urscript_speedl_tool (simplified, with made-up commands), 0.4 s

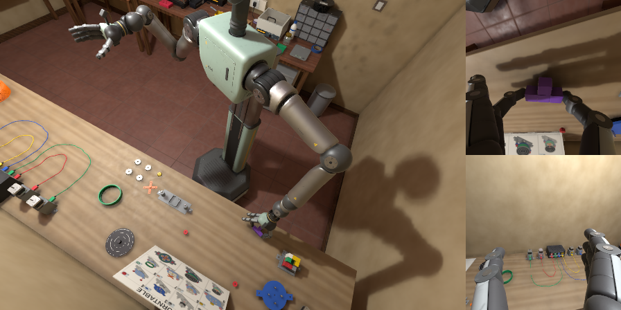R -538 576 829, -63 7 -77, -77 -14 62, 126, tips 0 -75 145, 23 74 147, 0 74 147, -23 74 147. L 266 1121 212, -26 94 -23, 68 1 -73, 55, tips 0 38 145, 23 -94 137, 0 -35 147, -23 -94 137. Base. Camera 1153, 10 86 51, 99 -12 0

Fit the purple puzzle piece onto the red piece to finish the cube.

right: speedl(in_tool([0.000, 0.000, 0.000, 0.00, 0.00, 0.00]), a=5)
right: rq_move(0)
right: set_thumb([0.000, 0.000, 0.000])
right: set_index([0.000, 0.000, 0.000])
right: set_middle([0.000, 0.000, 0.000])
right: set_ring([0.000, 0.000, 0.000])
left: speedl(in_tool([-0.050, 0.171, -0.112, -0.08, -0.01, -0.24]), a=5)
left: rq_move(173)
left: set_thumb([0.000, 0.010, 0.002])
left: set_index([0.000, -0.016, -0.010])
left: set_middle([0.000, -0.013, 0.003])
left: set_ring([0.000, -0.016, -0.010])
set_base([0.000, 0.000, 0.000])
